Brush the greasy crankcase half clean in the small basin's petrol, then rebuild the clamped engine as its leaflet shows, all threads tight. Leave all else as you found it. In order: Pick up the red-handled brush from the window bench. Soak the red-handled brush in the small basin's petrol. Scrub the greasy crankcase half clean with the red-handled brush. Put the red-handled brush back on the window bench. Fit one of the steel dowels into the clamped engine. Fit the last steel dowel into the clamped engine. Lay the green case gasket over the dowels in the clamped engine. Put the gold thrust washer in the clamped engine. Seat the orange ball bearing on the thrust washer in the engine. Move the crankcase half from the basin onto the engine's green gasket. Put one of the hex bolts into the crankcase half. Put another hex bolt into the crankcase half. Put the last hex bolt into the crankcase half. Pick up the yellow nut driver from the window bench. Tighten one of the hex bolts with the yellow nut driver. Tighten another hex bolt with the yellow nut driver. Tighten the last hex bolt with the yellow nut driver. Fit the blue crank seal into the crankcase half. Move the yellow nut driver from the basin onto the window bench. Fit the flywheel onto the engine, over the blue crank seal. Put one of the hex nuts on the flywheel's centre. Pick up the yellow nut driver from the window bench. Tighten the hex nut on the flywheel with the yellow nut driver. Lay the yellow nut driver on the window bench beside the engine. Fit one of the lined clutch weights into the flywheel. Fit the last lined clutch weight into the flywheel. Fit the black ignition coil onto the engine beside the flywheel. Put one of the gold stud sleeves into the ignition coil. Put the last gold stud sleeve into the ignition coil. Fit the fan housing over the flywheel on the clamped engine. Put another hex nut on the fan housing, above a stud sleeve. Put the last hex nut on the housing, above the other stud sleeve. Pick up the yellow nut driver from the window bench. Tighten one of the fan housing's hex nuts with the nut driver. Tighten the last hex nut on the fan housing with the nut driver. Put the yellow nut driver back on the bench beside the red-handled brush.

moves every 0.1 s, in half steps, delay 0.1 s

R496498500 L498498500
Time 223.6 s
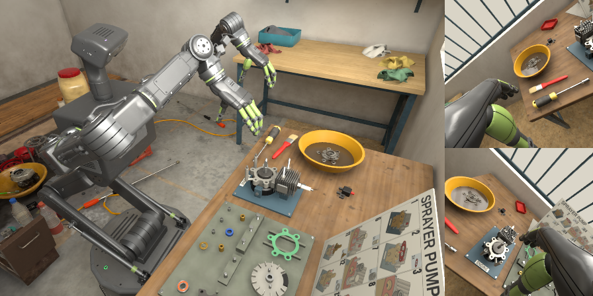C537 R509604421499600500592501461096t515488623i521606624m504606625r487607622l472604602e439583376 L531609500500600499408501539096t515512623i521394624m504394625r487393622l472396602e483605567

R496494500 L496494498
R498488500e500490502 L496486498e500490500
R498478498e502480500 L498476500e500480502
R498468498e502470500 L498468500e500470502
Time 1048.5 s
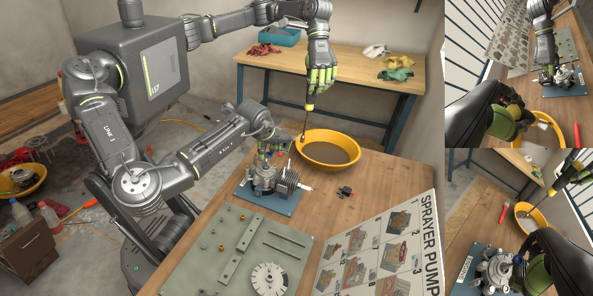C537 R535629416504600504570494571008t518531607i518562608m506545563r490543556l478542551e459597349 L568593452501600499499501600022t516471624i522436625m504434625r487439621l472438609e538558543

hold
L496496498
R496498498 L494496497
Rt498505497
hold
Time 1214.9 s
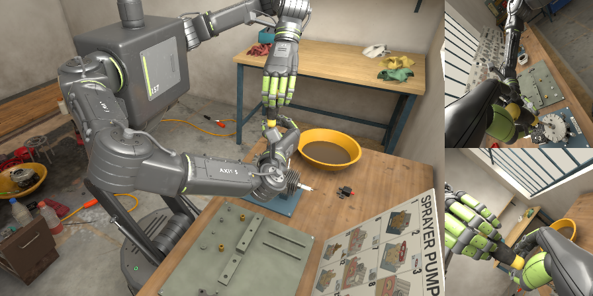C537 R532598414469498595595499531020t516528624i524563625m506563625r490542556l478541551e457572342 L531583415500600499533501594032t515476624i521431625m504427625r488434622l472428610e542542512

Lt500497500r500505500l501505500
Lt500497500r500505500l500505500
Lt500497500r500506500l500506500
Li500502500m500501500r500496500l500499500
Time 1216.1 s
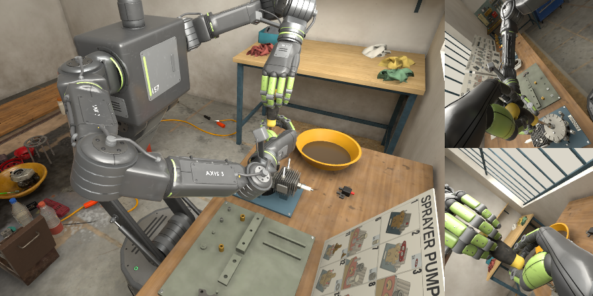C537 R532598414486498599599499514018t516530623i524563625m506563625r490542556l478541551e451573339 L531583415500600499549500587019t518465623i520433625m504430625r487435621l473433610e543545510

R490500499498550500500t504537483i498474489m500478489 L496498502500550500500t500466482i500524491m501512496l500502500
R494504499498544502500 L496498502500544500500t498466482i500525491m501512496r500502500l500502500
R496506498500538502500 L500496502502536500500t495467482
R496506498500530502500 L500496502502526500500
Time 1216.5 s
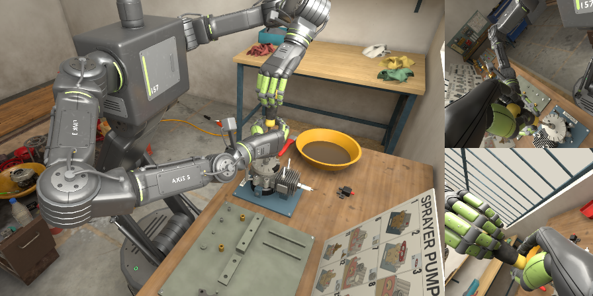C537 R532597415520498598598499480016t514530623i518561625m508562625r490543556l478541551e435585335 L531583415500600499576500564014t523462622i521434625m502431625r487438621l472436609e544549502

R497504494498518502500t505538482i502478490m497481489 L500496504500514500500t493470484m503513495
R497504494 Lt491471485i500525491
L500496504
Rt504536483i500477490m502481490 L500496504502502498500t489472485m503514495e498492498
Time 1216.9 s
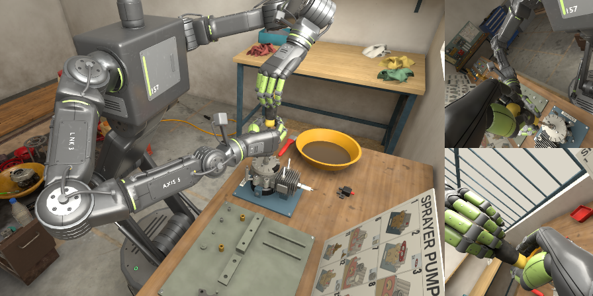C537 R532597415529499596596499471014t514532623i520561625m502561625r490543556l478541551e429597338 L531583415500600499582501558013t524461622i523435625m502431625r487438621l472436609e544551499

Le498492498
L498496502
R501492494502500496500t498535483i491481491m502490494 L498496502500500500500t487474486i496520492m503513495
R503490494503490494500t496532486i490482492m502495497 L500496504500490500500t485477488i496519493m503512495
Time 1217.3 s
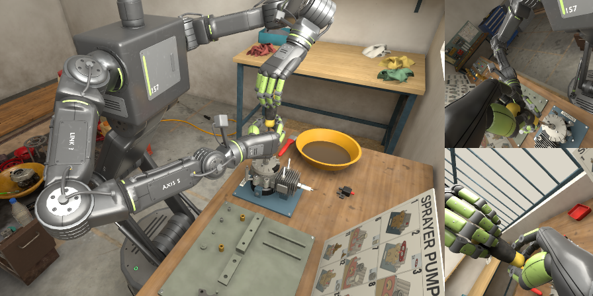C537 R532599415530499596596501470010t520531623i531560625m504554622r490543556l478541551e429598338 L531583414500600499582500557012t524461622i524436625m502431625r487438621l472436609e544550499

R505490492501480494500t495529488i491480492m501496498 L500496504502480500500t484479489i497518493
R507490493500474496500t494526489i493479491 L498496504502474498500t484481491i499517494m504512496
R507490493500470496500t494525490m501495498 L498496504500470498500t486482491m504514495r501504499
R507490493500468496500t493525490i493480492m501496498 L498498504500468500500i499515495m504515494e497484528
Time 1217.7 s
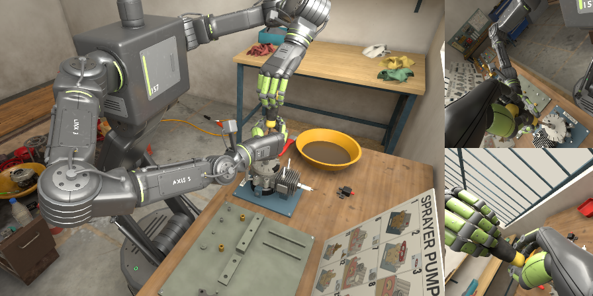C537 R532599414514498599599500486012t519531623i527561625m505556623r490543556l478541551e436584335 L531583414501600500571500571015t518462623i521436625m502429626r487437622l472436609e544549502

R505490494500466496500i494482493 L500498504500468500500t488482491i499513495
R503490494500472498500m501497499 L499498506500476500500i499511496m503515495
L499498506500488500500
Rt492525490 Lt491482492
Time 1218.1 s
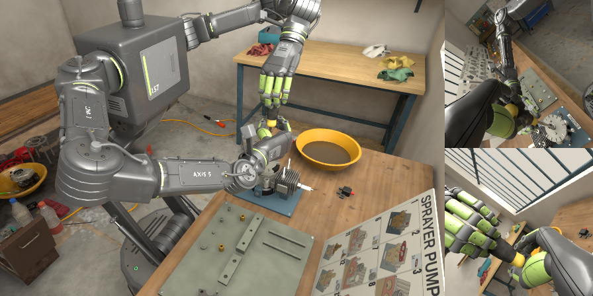C537 R532598415494498600600500506013t519531624i525561625m505557623r490543556l478541551e446574337 L531582414500600499555501583015t516463623i522438624m503429626r487436622l472436609e544546507

R499496494500498496500
L500502504
Rt491525489
Rt494514495i497490497m501498499
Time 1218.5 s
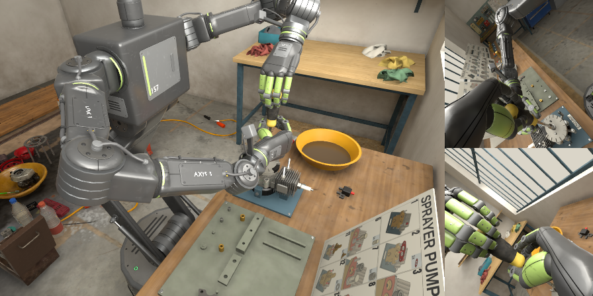C537 R532598414494498600600500506013t519531624i525561625m505557624r490543556l478541551e447573337 L531582414501600499555501584015t516464623i522438624m503429626r487436622l472436609e544546508

Rt500501500i500499500m500499500
Rt501497500i501502500m499500499 Li499509497m502515495r501507497
Rt501496500i501504500m499502499
R499496494t499492500i500508500m500508499r500499502l500499502
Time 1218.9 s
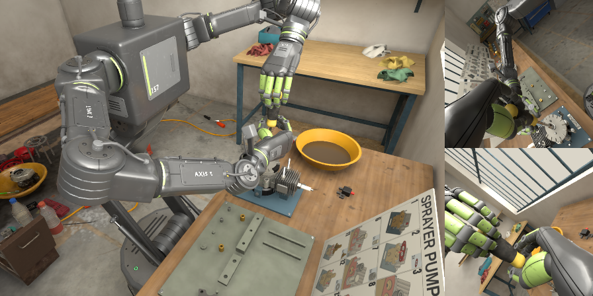C537 R532598414493498600600499507018t519529624i525564626m504561625r490543556l478541551e447573337 L531582414501600499555501584016t514464623i521439624m504429626r487435622l472436609e544546508

Rt498487500i500515499m501516499r500498504l500499503
Rt497490500i499512499m501517499r500497505 Lt493481492i499507498m502514495r500505498
Ri499505500m502509501r500499506l501499505
Rt498499500m501501501
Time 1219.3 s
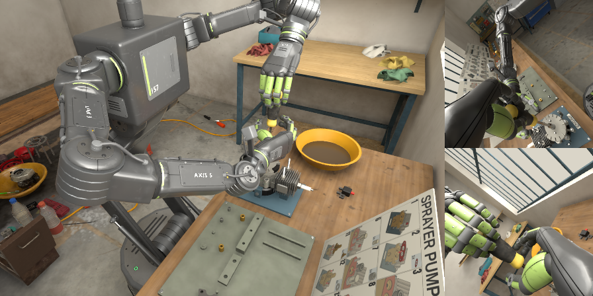C537 R532598413493498600600499507045t516517624i525578625m505578624r490540561l478540554e447573337 L531582415501600499555500584016t514465623i521440624m504429626r487436621l472436609e544546508

Rr500501503l501499504
Rr500500502l500500502 Lt494480491m501513495
hold
Rr500499501l500500501
R498496500 L497502506
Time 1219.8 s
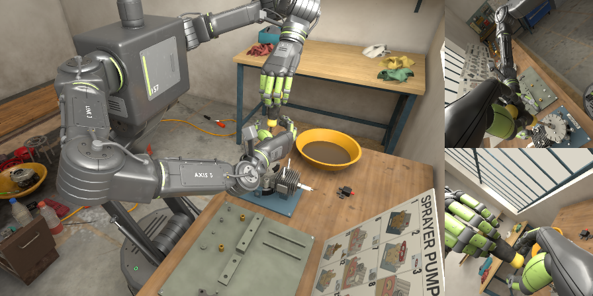C537 R532598413493498600600498507045t515517624i524577625m506577625r490540565l478539559e447573337 L531583415501600499554500584016t514465623i521440624m504429625r487436621l472436609e544546508

R496496498 L495502508
R496496496 L495504508
R496496498 L497504508t495480492r501504499
R496496498 L497506510
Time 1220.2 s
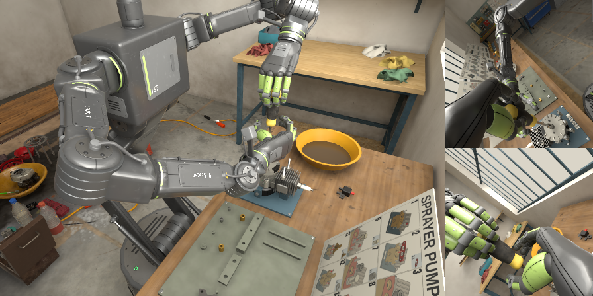C537 R532598412493498600600498507045t515517624i524577625m506577625r490540566l479539560e446573337 L530583415501600499555501584016t514465623i521440624m504429625r487436621l472436609e544546509

R498496498
hold
hold
hold
R501496506
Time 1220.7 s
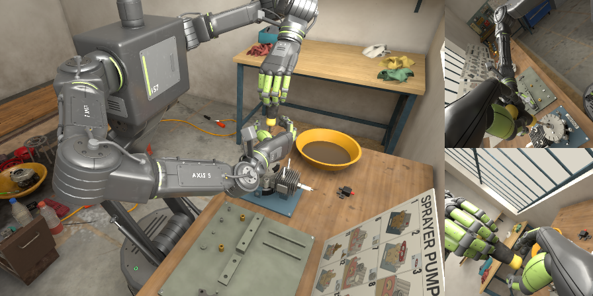C537 R531597412493498600600499507045t515517624i524577625m506577625r490540566l479539560e446572337 L530583416501600499554501584016t514465623i521440624m504430625r487436621l472436609e544546510

R501494508 Lt496480492i500506498
R501494506
hold
hold
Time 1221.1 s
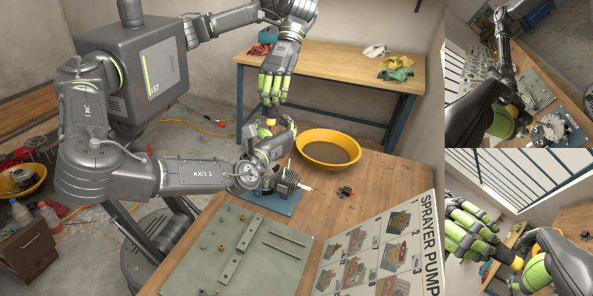C537 R532597413493498600600498507045t515517624i524577625m506577625r490540566l479539560e446572337 L530583416501600499554501584016t514465623i522440624m504430625r487436621l472436609e544546510

hold
Rt500505500i499495500m500496500
hold
Ri500495500m500496500 Lt497480492i499505498
Rt500504500i500495500m500496500
Ri500495500m500496500
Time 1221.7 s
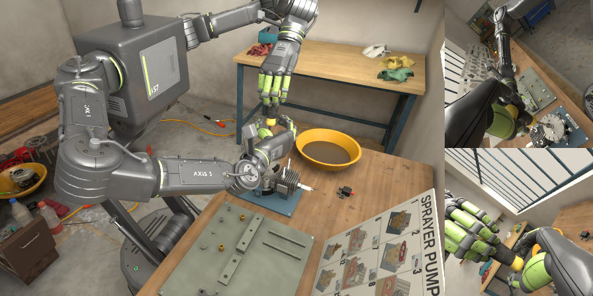C537 R532597413493498600600498507036t515521624i524572625m506573625r490540566l479539560e446572337 L530583416501600499555501584016t514465623i522440624m504430625r487436621l472436609e544546510

Rt500504500i500495500m500496500
Rt500504500i500495500m500496500
Rt500504500i500495500m500496500
Rt500504500i500499500m500496500
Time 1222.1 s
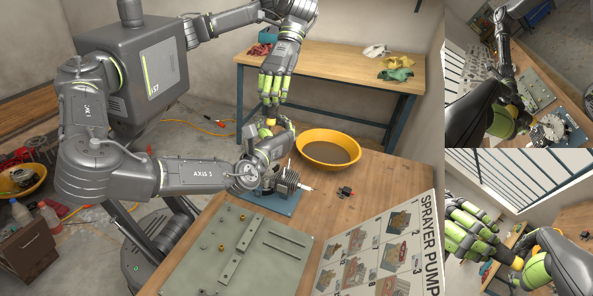C537 R532597413493498600600498507026t515526624i524566626m506568625r490540566l479539560e446572337 L530583416501600499555501584016t514465623i522440624m504430625r487436621l472436609e544546510

Rt500501500m500496500
Rt500505499i499495499m500498499
Rt501515495i499489497m500494497r500501498l500500498 Lt498479492
Rt502525491i498485495m500489495r500500497l501500497
Rt502527490i498484495m500488495r500500497
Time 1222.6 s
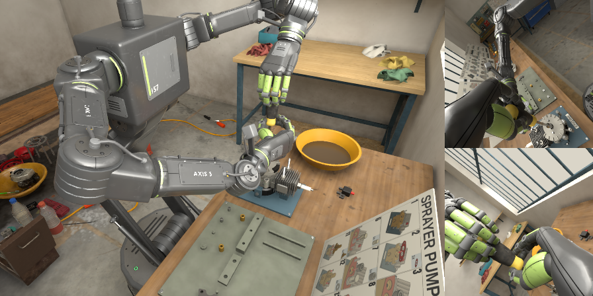C537 R532597413493498600600499507021t516529624i524564626m506565625r490540565l478539558e446572337 L530583416501600499555501584016t515465623i522440624m504430625r487436621l472436609e544546510

Rm499488495r500500497l501501497
Rr500500497
Rr500500497l500500498 L500506504502500500500
Rr500500497l500500498
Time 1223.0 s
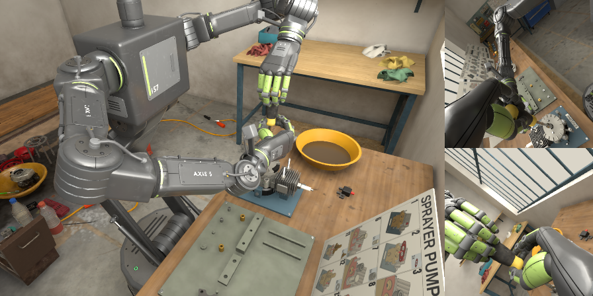C537 R532597413493498600600499507019t516530624i524563626m506564624r490540561l479540555e446572337 L530583416501600499555501584016t515465623i522440624m504430625r487436621l472436609e544546510

hold
Ri497484494r500501498l500501498 Lt499490497i499503499m501507498r500502499
Lt500499500i500501500m500501500r500501500
Lt500502500i500498500m500498500r500498500l500498500
Rr500501499l500501499 Lt499504500i500496500m500496500r500495500l500495500
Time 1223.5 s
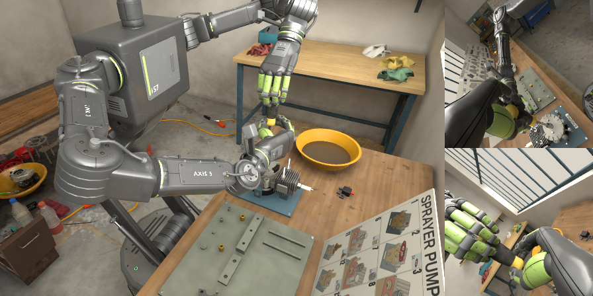C537 R532597413493498600600499507019t515530624i523563626m505564625r490541558l478541552e446572337 L530583416501600499555501584018t515467623i522439624m504429625r487436621l472436609e544546510

R498498502 L498504502t499514500i500487500m500490500r500490500l500487500
Lt500523501i500476501m500482500r500482500l499481500
Rr499501499 Lt500518501i499481501m500489500r500486500l500485500
Li499491500m500499500
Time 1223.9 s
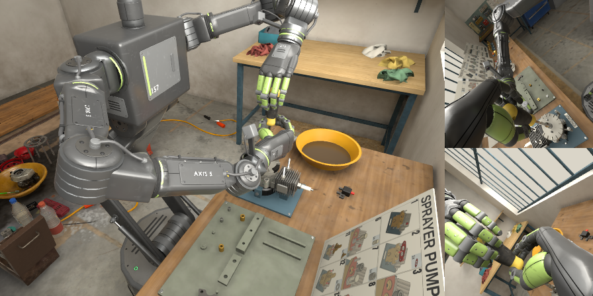C537 R532597413493498600600499507019t515530624i523563626m505564624r490542557l478542551e446572337 L530584416501600500555500584053t515484624i522420625m504414625r487421621l472419609e544546510

Li499500500
Li500501500
hold
hold
L500478500
